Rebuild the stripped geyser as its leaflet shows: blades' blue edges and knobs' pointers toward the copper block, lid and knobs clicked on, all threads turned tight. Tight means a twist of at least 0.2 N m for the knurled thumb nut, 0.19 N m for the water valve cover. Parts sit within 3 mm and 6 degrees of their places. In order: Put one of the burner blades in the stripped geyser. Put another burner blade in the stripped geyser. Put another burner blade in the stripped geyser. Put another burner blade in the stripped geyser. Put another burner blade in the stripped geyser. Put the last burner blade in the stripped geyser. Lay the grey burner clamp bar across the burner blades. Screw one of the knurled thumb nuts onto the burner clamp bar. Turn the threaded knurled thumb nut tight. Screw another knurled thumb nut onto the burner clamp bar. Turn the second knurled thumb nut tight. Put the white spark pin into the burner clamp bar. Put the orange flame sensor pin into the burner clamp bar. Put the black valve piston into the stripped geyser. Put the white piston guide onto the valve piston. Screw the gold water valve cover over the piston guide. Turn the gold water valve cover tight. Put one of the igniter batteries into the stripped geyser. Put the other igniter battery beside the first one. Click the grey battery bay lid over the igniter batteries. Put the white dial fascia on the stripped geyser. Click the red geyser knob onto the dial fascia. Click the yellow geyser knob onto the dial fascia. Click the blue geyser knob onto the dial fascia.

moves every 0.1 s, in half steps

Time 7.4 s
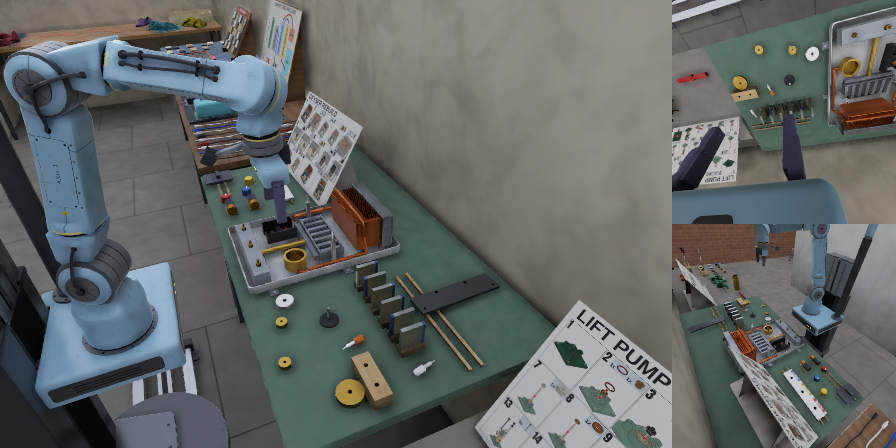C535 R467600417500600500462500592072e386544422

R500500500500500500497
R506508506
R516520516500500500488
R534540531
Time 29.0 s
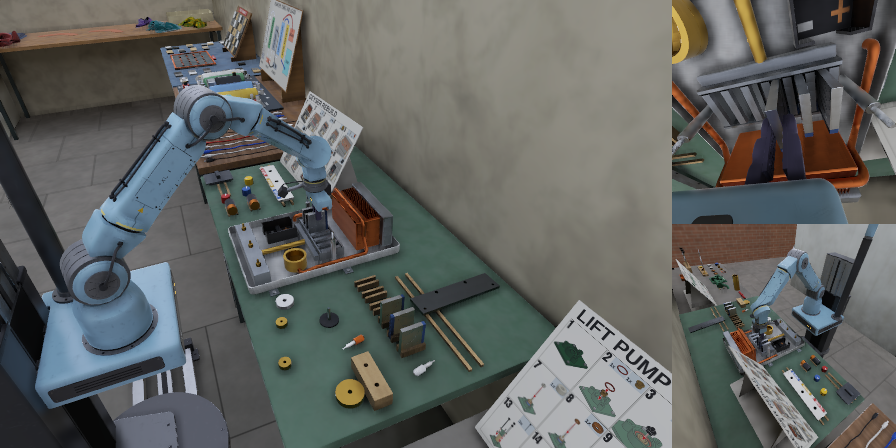C535 R482673511500600500462500592009e428577470

R500524500
R500518500
R500510500
hold
hold
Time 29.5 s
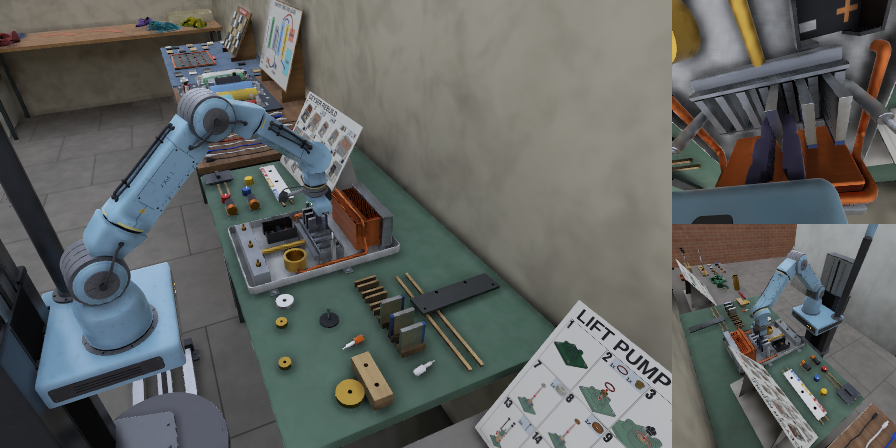C535 R482676511500600499462500592009e429578471

R498502501500500500510
R499500503500500500506
R499484503
R504462495
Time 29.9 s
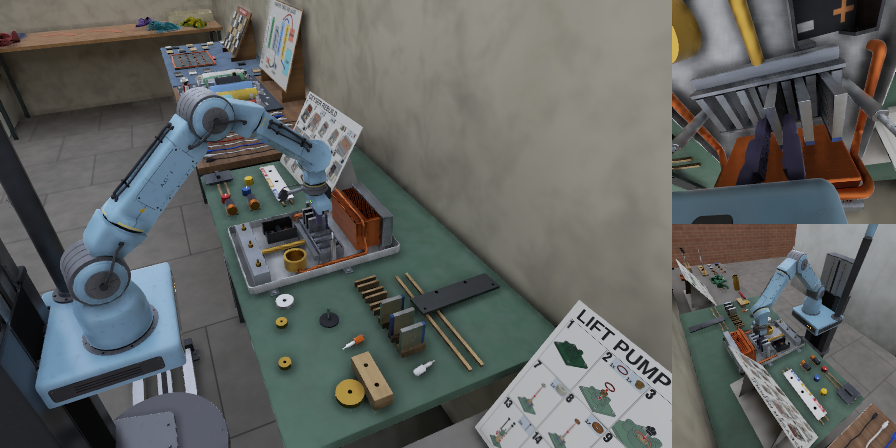C535 R482674511500600499462500592015e429578470

R518444467
R535438436
R549448412
R557460398
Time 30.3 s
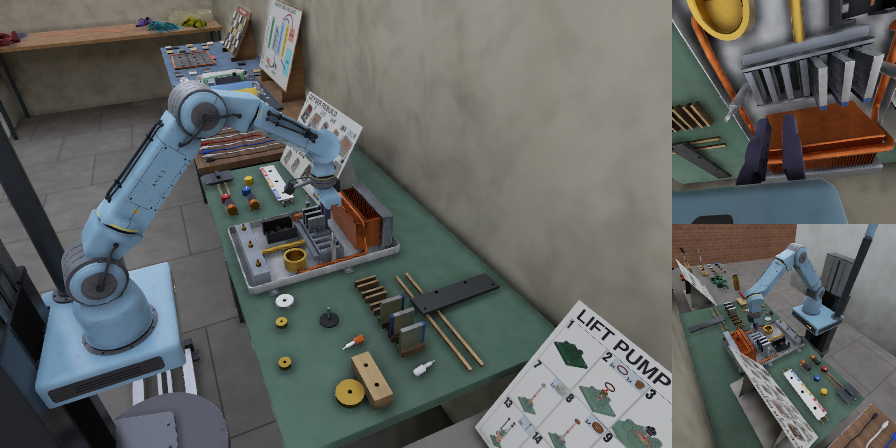C535 R490662496500600500462500592015e428572461

R562472391
R563476388500502500500
R561484389
R561492389500500500503
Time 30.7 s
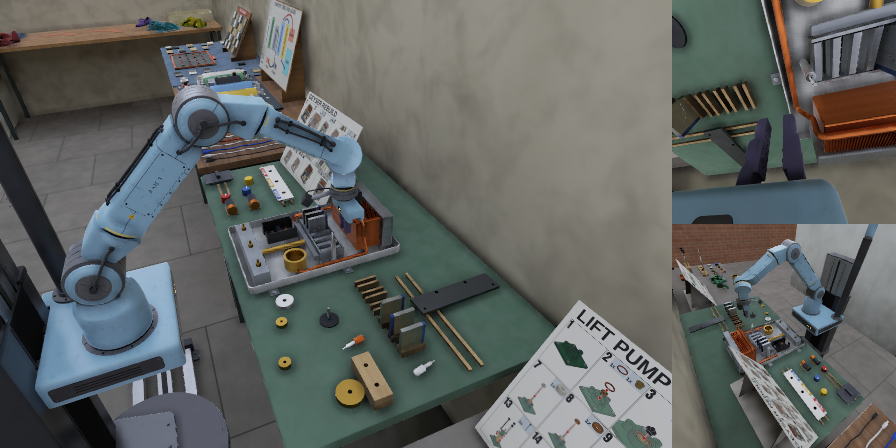C535 R503658472500600500463500593015e433571449

R562502386500500500503
R562510386
R559518390
R559524393
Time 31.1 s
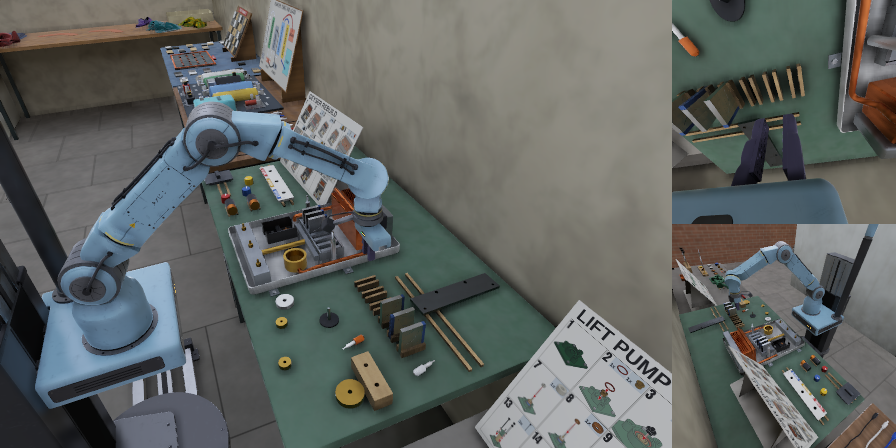C535 R516660447499600500462500593018e442575437

R555526399
R548524411
R538520430
R527518450
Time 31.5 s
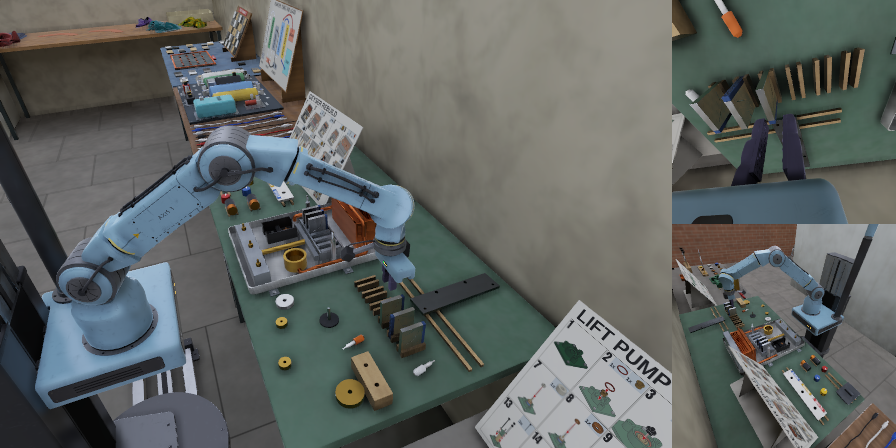C535 R525665431499600500463500593018e450583428

R514518476
R505518493
R500512500
R500506500
